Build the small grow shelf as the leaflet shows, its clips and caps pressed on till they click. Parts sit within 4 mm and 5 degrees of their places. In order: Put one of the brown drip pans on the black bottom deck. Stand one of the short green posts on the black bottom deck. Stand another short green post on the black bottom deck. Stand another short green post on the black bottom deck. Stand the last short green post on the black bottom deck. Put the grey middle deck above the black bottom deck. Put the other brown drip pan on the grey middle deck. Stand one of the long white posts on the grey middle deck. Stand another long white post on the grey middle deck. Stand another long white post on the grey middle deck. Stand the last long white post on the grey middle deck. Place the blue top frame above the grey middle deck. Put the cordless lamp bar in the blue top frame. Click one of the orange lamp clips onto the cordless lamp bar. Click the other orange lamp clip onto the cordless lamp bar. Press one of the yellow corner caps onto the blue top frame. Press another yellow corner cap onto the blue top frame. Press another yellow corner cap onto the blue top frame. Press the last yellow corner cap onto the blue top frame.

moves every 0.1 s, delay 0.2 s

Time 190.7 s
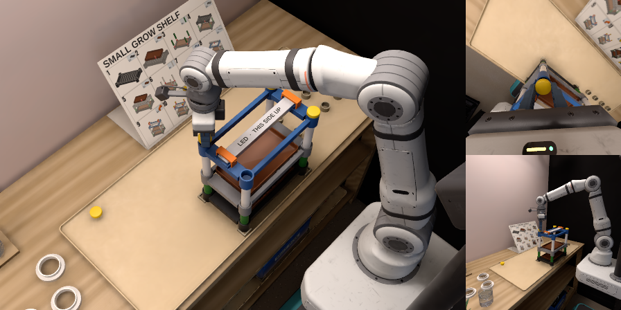C556 R488747430500600500499500600031e567658392

R500505500
R500505500
R500505500
R500505500
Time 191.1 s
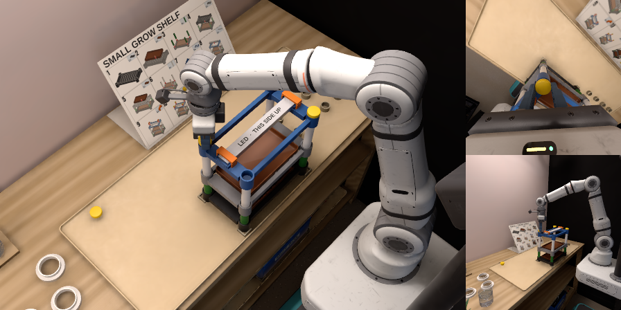C556 R488749430500600500499500600031e567658392

R500506500
R500509500
R500511500
R501511500
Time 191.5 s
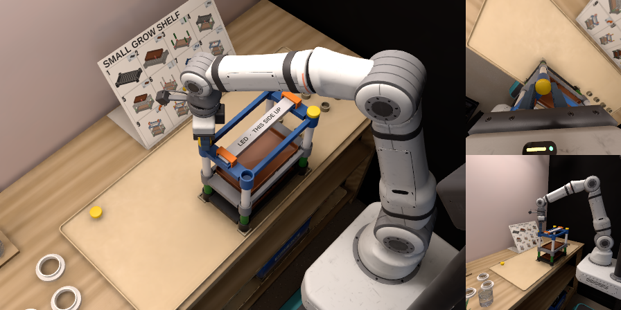C556 R487750430499600500499500600031e566659392

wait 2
R501505500
R501501500499500499514
R500500500
hold
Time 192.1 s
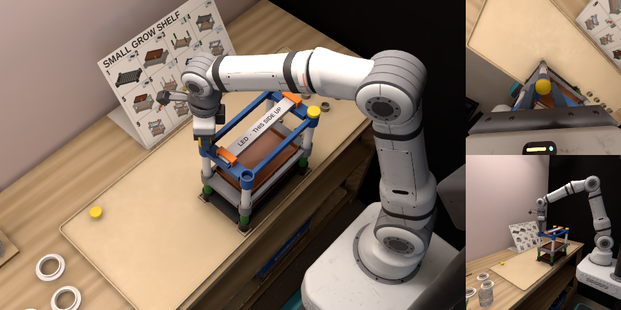C556 R488750430499600500499500600031e566659392

hold
hold
hold
R500489500
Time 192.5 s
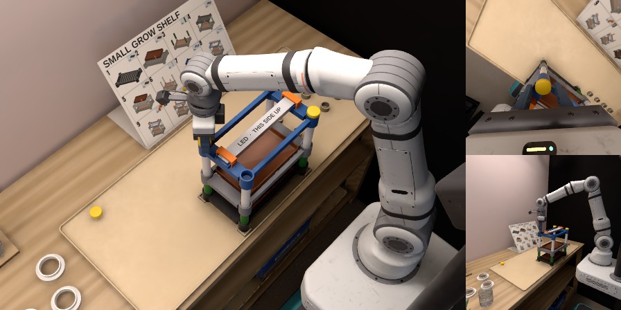C556 R487750430500600499499501600045e566659392

R500479500500500500505
R498478499
R494483499
R487490498500499501500
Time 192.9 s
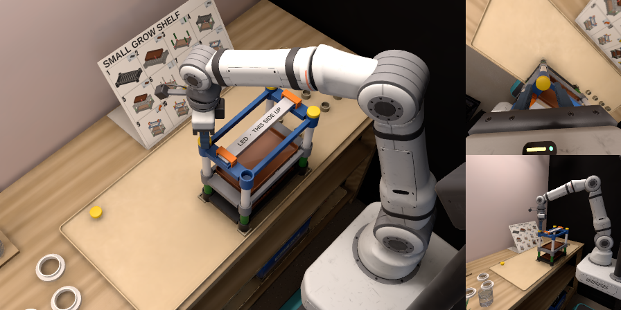C556 R487744430500600499499501600045e568658392

R481498497
R471508495500498502500
R461517493500497503500
R457524492500497503500
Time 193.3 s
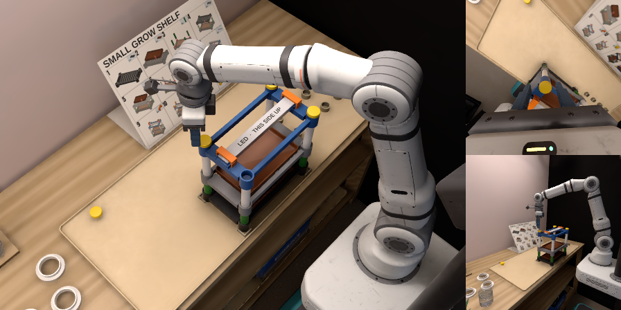C556 R481741429499600499498501600050e565659392

R457528492500497503500
R458530492500497503500
R459532493500498503500
R460533493500498503500
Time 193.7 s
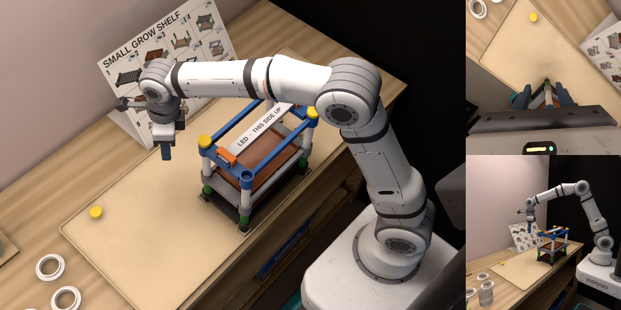C556 R462752425495600499493500600050e551665395

R461533493500497503500
R461533492500497504500
R462534493499498504500
R463535493499498503500
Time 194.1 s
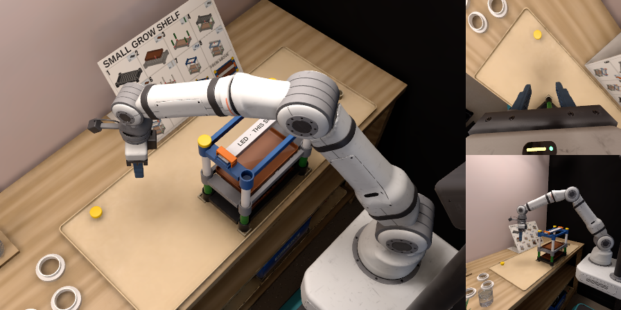C556 R445767422491600499489500599050e535676397

R463537494500498503500
R464537494500498503500
R466537494500498503500
R467539494500498503500
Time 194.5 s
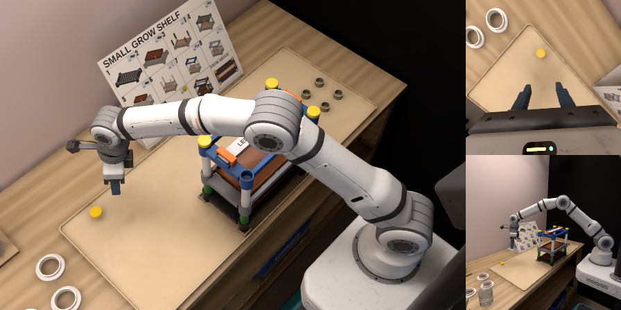C556 R428782419487599498486500599050e521689398

R470540494500498502500
R477536496500498502500
R485529497
R493520498
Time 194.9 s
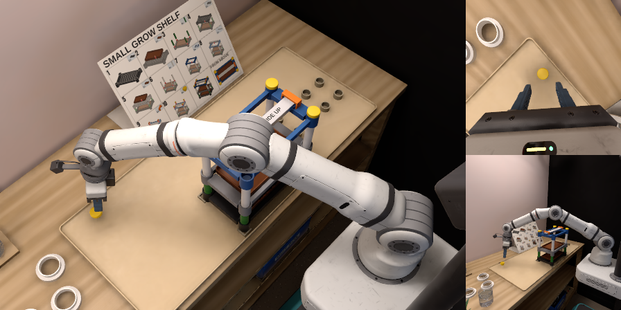C556 R414800417485599497483500599050e509707398

R497513499
R499505500
hold
hold
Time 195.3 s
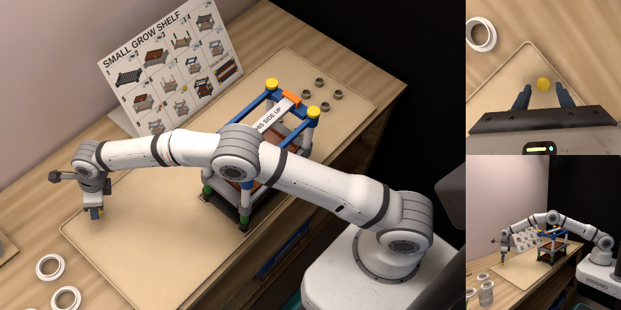C556 R411808416484599497482500598050e505716398

hold
R500507500
R500513500
R500514500499499500500
R500510500
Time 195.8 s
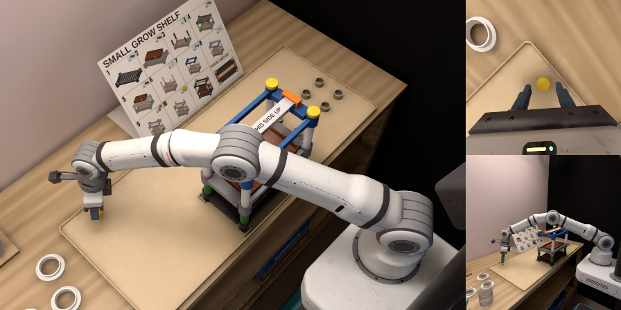C556 R411809416483599497482500598050e505716398

R501506500
hold
hold
hold
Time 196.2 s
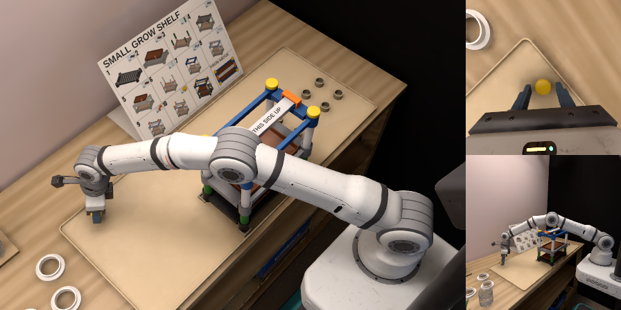C556 R411814416483599496481501598050e504719399

R500500500500500500469
hold
hold
hold
hold
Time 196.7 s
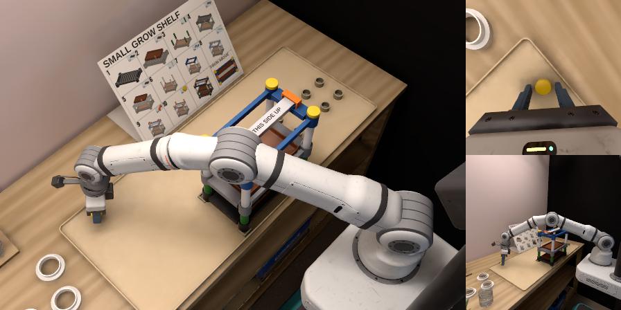C556 R411814416483599496481501598043e504719399

hold
R500498500
R500493500
R501486500
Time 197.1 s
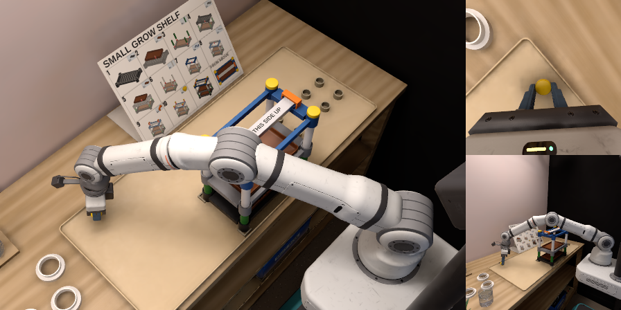C556 R411814416483599496481501598031e504719399

R506480499
R512476499
R521469498
R530463497
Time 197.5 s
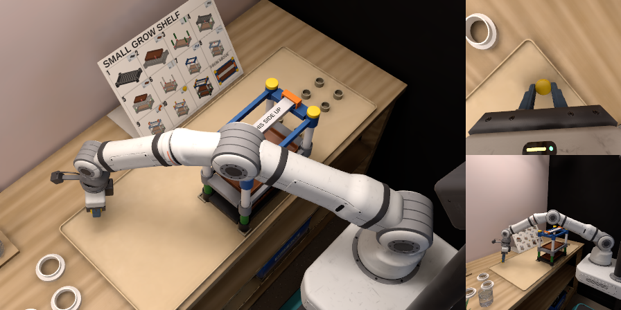C556 R413807416483599496481501598031e506715398

R536460497
R538462497
R538464497
R538464497
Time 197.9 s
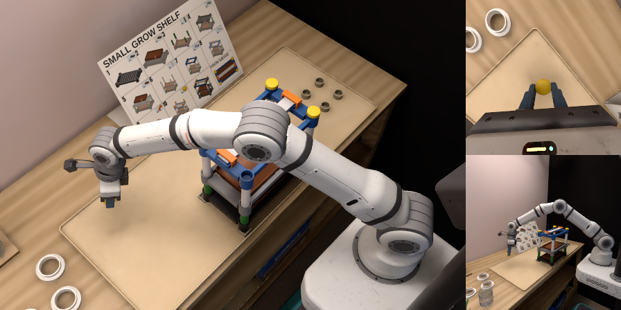C556 R426791415483598496481500598031e516696397

R540464496
R540465496
R540465497
R541466497
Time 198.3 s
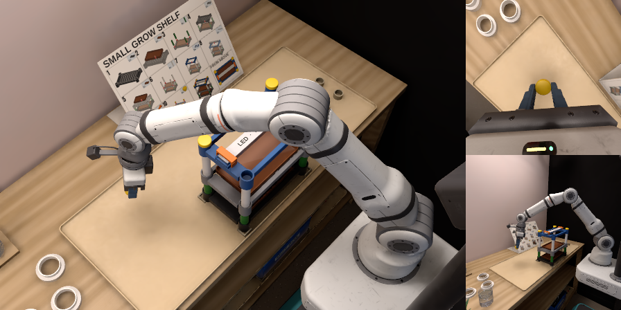C556 R443776413483598496482500598031e532678394

R542467497
R542467496
R542468496
R542468497
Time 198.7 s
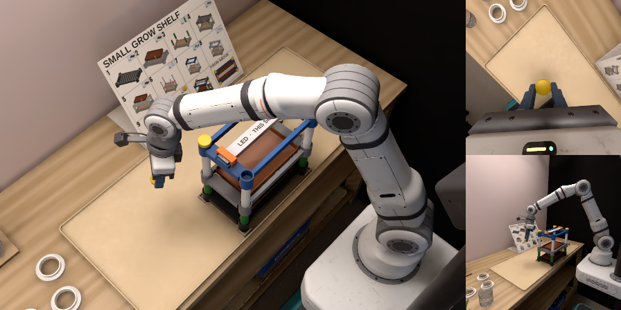C556 R461761412483598496481500598031e550665391

R543469497
R544471496
R544472496
R545474497500501500500
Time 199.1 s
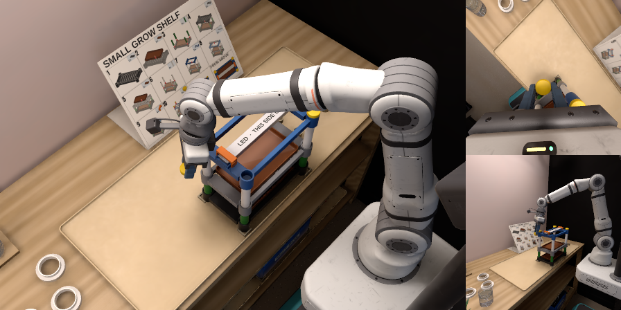C556 R480747410483598496481500598031e570657386

R546479497
R545485496
R537495497
R528505498
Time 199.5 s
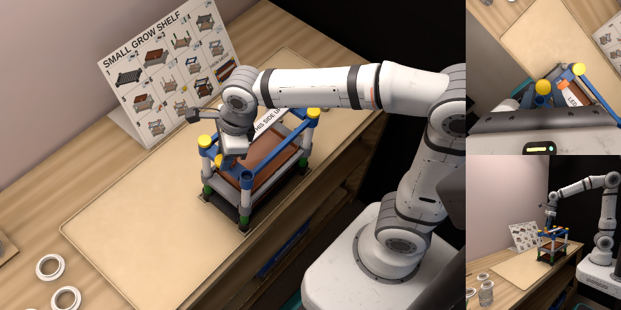C556 R500737408482598496482500598031e592653380

R518513499
R510516499
R504516500
R502513500
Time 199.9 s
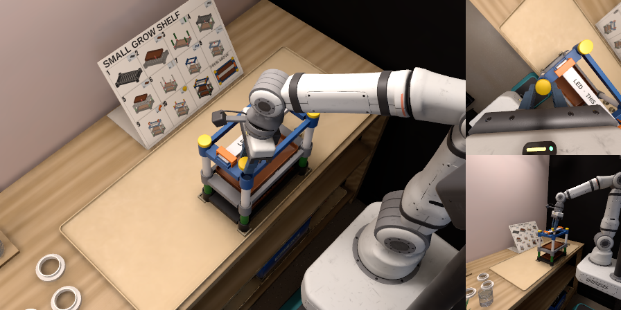C556 R511740407483598496482501598031e603653376

R501507500
R500502500
hold
hold
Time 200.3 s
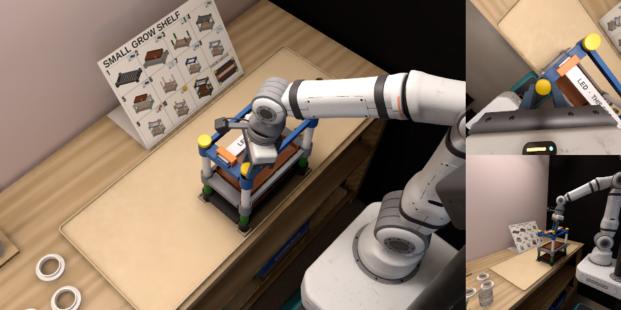C556 R512745407483598496482501598031e602653376

hold
R500501500
R499503500501499500500
R499504500
R500505499
R501505500
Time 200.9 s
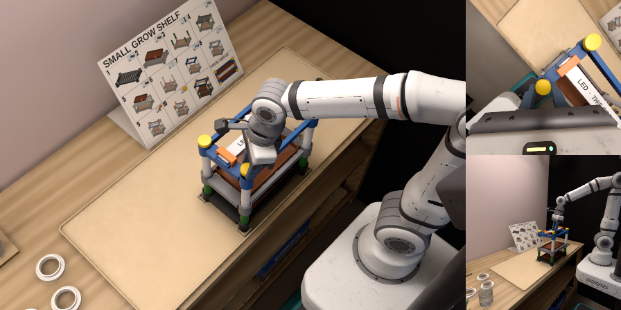C556 R512745407483598497482500598031e602653376

R500505500
R500505500
R500505500
R500505500
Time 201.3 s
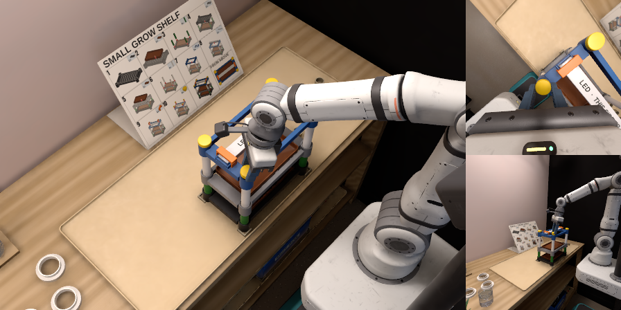C556 R512748407483598497481500598031e601653377

R500505500
R500505500
R500507500
R500510500
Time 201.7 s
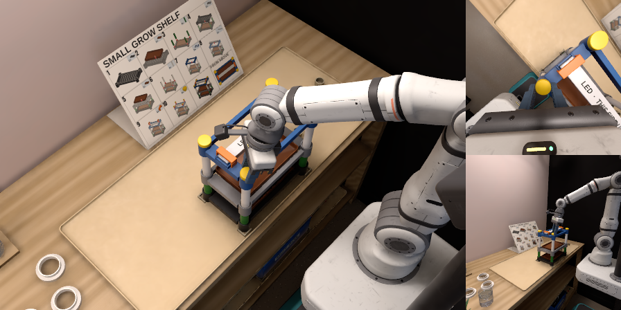C556 R512749407483598497481500598031e600653377

R500511500
R500511500
hold
hold
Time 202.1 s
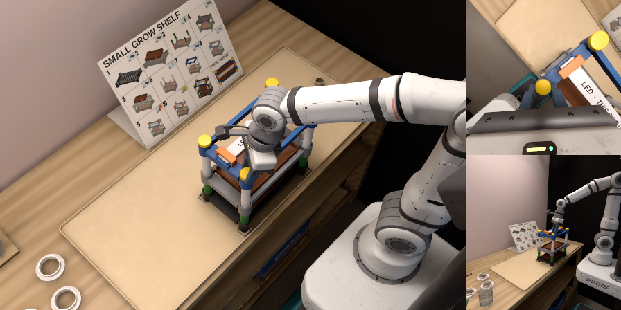C556 R512750407482598497481500598031e600653377

R501505500
R501501500500500498514
R500500500
R500500500
hold
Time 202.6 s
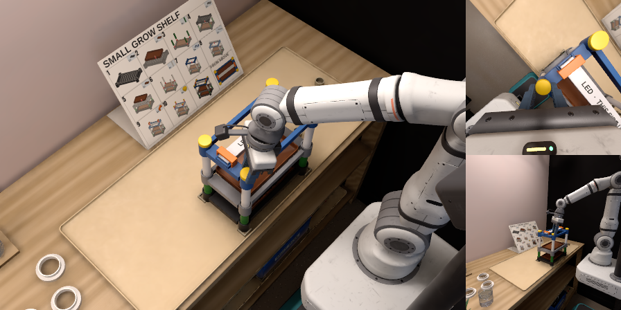C556 R512750407483598497481500598035e600653377

R500498500
R500489500
R500479499
R499473495
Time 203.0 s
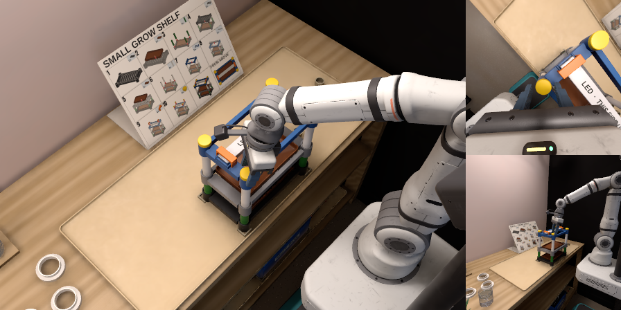C556 R512749407483599497481500598045e600653377

R496472489
R491472478
R487472467
R485474461
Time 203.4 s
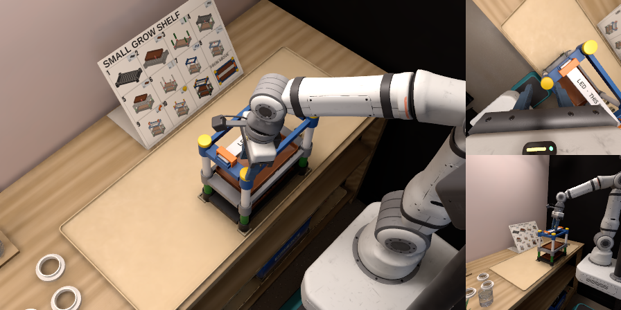C556 R510737403483599497481500598045e604653376

R485479460
R488488467
R492496477
R495503487
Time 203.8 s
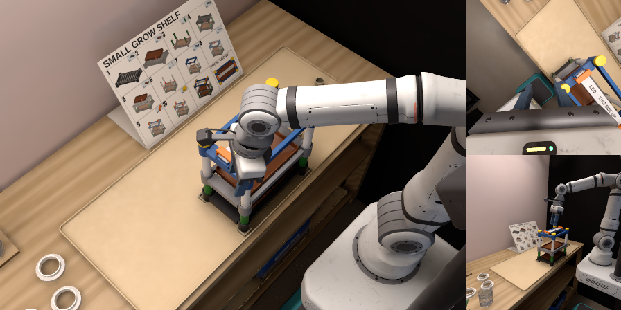C556 R504727387483599498481499598045e605653377

R497506494499500501500
R499508498
R500507499
R500505500
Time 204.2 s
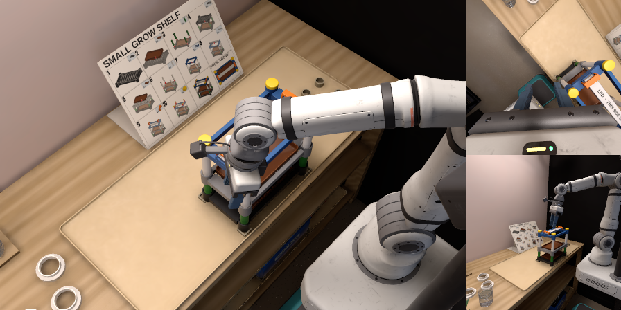C556 R502728382483598497481500598045e603653378

hold
hold
hold
hold
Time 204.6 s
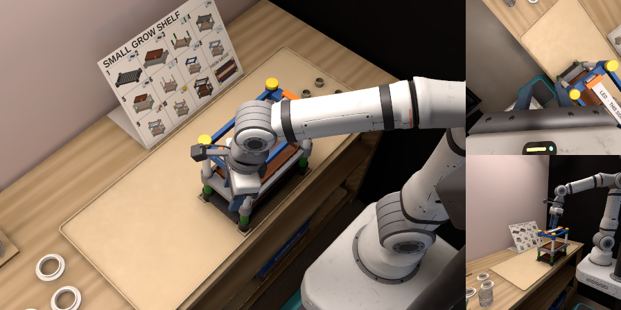C556 R502730382483598497481500598045e603653378

hold
hold
hold
hold
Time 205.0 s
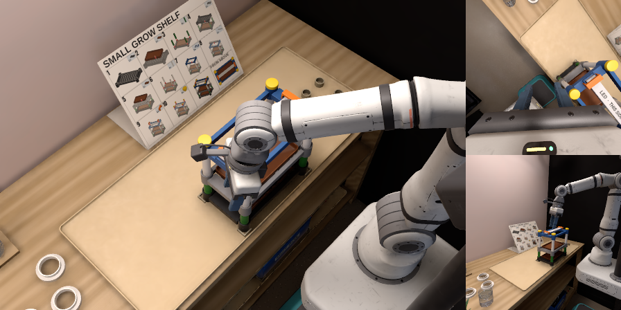C556 R502730382483598497481500598045e603653378

hold
hold
hold
hold
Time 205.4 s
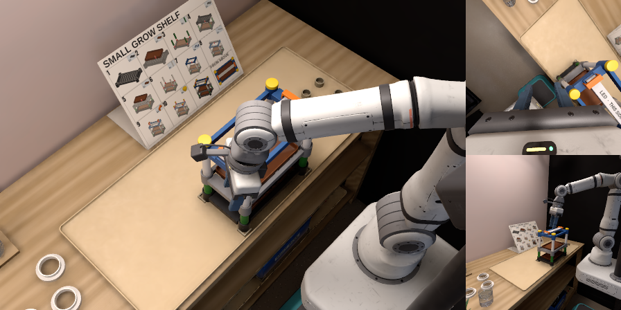C556 R502730382483598497481500598045e603653378

done
